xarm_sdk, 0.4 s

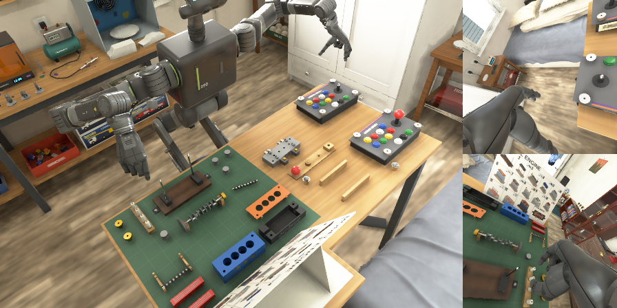R 369 -459 994, 0 0 -100, 95 -30 0, 19, tips 14 23 124, 15 71 126, 6 43 74, -10 41 66, -22 39 60. L 282 549 927, -17 -17 -97, -69 -68 24, 96, tips 15 12 123, 24 -105 125, 6 -105 125, -10 -40 66, -21 -39 60. Base. Camera 1123 -638 1735, -59 39 -70, 63 77 -10
right.set_servo_cartesian([368.9, -458.9, 993.6, 179.9, -0.1, 72.6])
right.set_gripper_position(167)
right.move_thumb(14.5, 23.3, 123.8)
right.move_index(15.2, 71.0, 125.5)
right.move_middle(6.5, 43.3, 73.8)
right.move_ring(-9.7, 40.6, 65.6)
right.move_little(-21.6, 39.1, 59.6)
left.set_servo_cartesian([282.0, 549.1, 926.8, 166.2, 0.2, -45.3])
left.set_gripper_position(850)
left.move_thumb(14.5, 12.3, 122.9)
left.move_index(23.8, -105.0, 124.6)
left.move_middle(6.2, -105.1, 125.3)
left.move_ring(-9.6, -40.3, 65.8)
left.move_little(-21.3, -38.8, 59.8)
base.move(0.0, 0.0, 0.0)

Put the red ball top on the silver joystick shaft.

right.set_servo_cartesian([368.9, -459.0, 993.6, 179.9, -0.1, 72.6])
right.set_gripper_position(165)
right.move_thumb(14.6, 23.9, 123.9)
right.move_index(15.0, 70.3, 126.3)
right.move_middle(6.4, 43.3, 73.9)
right.move_ring(-9.8, 40.4, 65.1)
right.move_little(-21.4, 39.7, 59.1)
left.set_servo_cartesian([314.0, 489.3, 927.0, 168.0, 0.3, -58.3])
left.set_gripper_position(596)
left.move_thumb(14.7, -6.3, 124.4)
left.move_index(23.6, -88.7, 125.4)
left.move_middle(6.1, -83.9, 125.2)
left.move_ring(-9.7, -40.2, 65.1)
left.move_little(-21.6, -38.8, 59.5)
base.move(-0.1, 0.0, 0.0)
